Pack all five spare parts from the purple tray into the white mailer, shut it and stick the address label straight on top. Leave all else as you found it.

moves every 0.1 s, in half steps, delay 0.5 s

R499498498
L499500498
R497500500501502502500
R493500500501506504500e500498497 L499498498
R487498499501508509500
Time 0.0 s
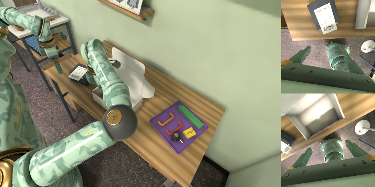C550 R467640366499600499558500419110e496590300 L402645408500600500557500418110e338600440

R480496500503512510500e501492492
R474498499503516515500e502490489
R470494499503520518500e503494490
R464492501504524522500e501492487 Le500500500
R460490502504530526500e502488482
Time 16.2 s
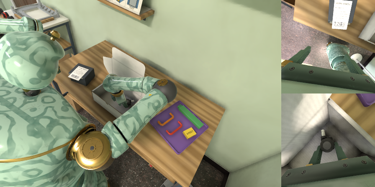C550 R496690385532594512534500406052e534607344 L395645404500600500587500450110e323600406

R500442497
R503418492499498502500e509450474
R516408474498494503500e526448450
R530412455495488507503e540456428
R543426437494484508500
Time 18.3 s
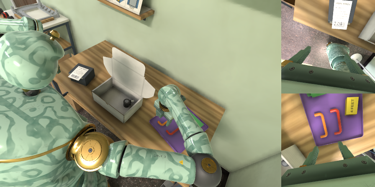C550 R546671350509599504562497422065e556612276 L395645404500600500587500450110e323600406

hold
hold
hold
R503526500500500500481
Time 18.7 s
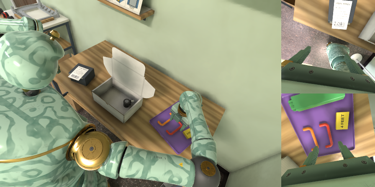C550 R567677347500600500562500421065e556615276 L395645404500600500587500450110e323600406

R507552500500500500469
R509560501
R506554502
R503542500
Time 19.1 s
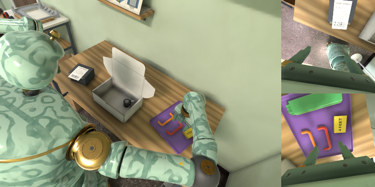C550 R570677347500600500561500421065e556615276 L395645404500600500587500450110e323600406

R500530500
R498516499
R498504499
hold
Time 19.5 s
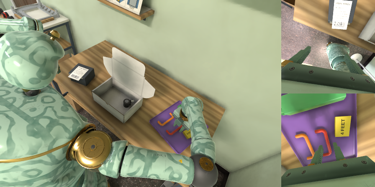C550 R571687347500600500561500421034e557617278 L395645404500600500587500450110e323600406

R500498500500500500467
hold
hold
hold
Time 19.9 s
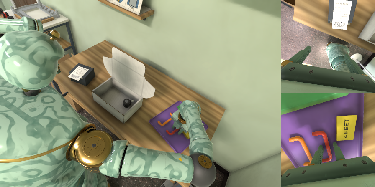C550 R571694347500600500561500421034e557619279 L395645404500600500587500450110e323600406

hold
hold
R498488499
R498472499
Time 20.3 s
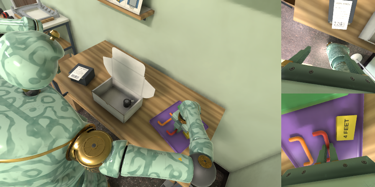C550 R571694347500600500561500421011e557619279 L395645404500600500587500450110e323600406

R491448499500498500500
R478430499
R444442499499494502500
R410462502498492503500
R394470508499490502500e501484506
R391468511500490503500
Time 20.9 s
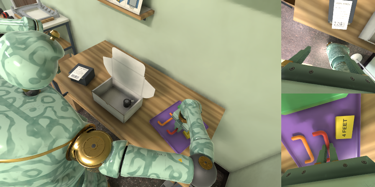C550 R571690347500600500561500421011e557619278 L395645404500600500587500450110e323600406

R391466518500490503500
R392466524502490501500
R395470533503490502500
R396472541503490502500
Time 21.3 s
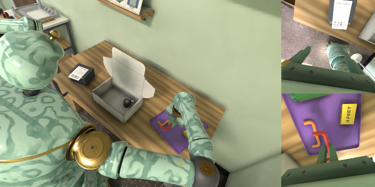C550 R557679348500600500565500424011e556616276 L395645404500600500587500450110e323600406

R398476550502492501500
R400482557502492501500
R405488565502492501500e477466611
R410494571502494501500
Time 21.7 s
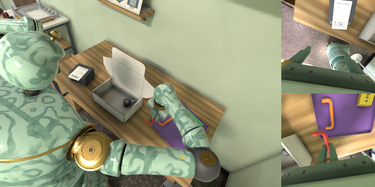C550 R534672352500600501571501429011e557612282 L395645404500600500587500450110e323600406

R414500576500494500500
R419504579500494500500
R422510582500494500500
R429522579500494500500
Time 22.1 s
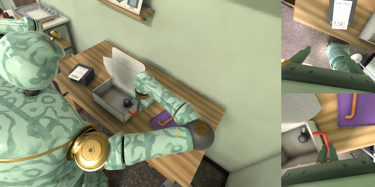C550 R515667361500600501574501433011e556605301 L395645404500600500587500450110e323600406

R447550560
R469578537502498501500
R486592517
R497590505
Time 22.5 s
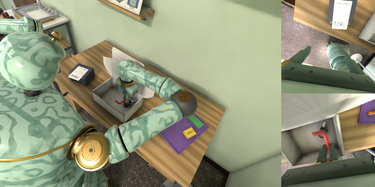C550 R497667377500600500578500437011e547600325 L395645404500600500587500450110e324600406

R500570500
R498544499500500500500
R498522499
R500512500
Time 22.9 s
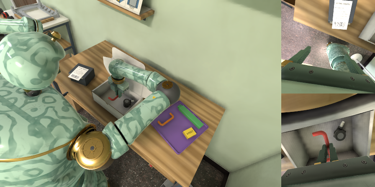C550 R486677390500600500579499439011e537606342 L395645404500600500587500450110e323600406

hold
hold
hold
hold
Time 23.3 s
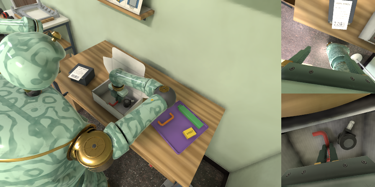C550 R485693391500600500579500439011e536616344 L395645404500600500587500450110e323600406

R498498499500500500513
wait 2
R501500498
R501498498
R500486500
